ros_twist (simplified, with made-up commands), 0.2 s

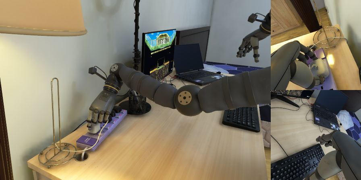R 544 62 291, 0 0 -100, 100 0 0, 96, tips 15 -12 123, 21 106 124, 4 106 125, -13 107 122, -28 104 102. L 417 765 65, 10 25 -96, 91 -41 -1, 24, tips 14 -20 125, 16 -73 126, 6 -45 63, -10 -43 57, -21 -42 51. Camera -270 726 452, 93 -16 -34, -16 -99 2

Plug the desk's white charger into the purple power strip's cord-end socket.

right_twist: {linear: {x: 0.000, y: 0.000, z: 0.000}, angular: {x: 0.00, y: 0.00, z: 0.00}}
right_gripper: {position: 0.096}
right_thumb: {thumb_x: 0.000, thumb_y: 0.000, thumb_z: 0.000}
right_index: {index_x: 0.000, index_y: 0.000, index_z: 0.000}
right_middle: {middle_x: 0.000, middle_y: 0.000, middle_z: 0.000}
right_ring: {ring_x: 0.000, ring_y: 0.000, ring_z: 0.000}
right_little: {little_x: 0.000, little_y: 0.000, little_z: 0.000}
left_twist: {linear: {x: -0.002, y: 0.001, z: -0.008}, angular: {x: -0.12, y: 0.01, z: -0.04}}
left_gripper: {position: 0.009}
left_thumb: {thumb_x: 0.000, thumb_y: 0.000, thumb_z: 0.000}
left_index: {index_x: 0.000, index_y: 0.000, index_z: 0.000}
left_middle: {middle_x: 0.000, middle_y: 0.000, middle_z: 0.000}
left_ring: {ring_x: 0.000, ring_y: 0.000, ring_z: 0.000}
left_little: {little_x: 0.000, little_y: 0.000, little_z: 0.000}
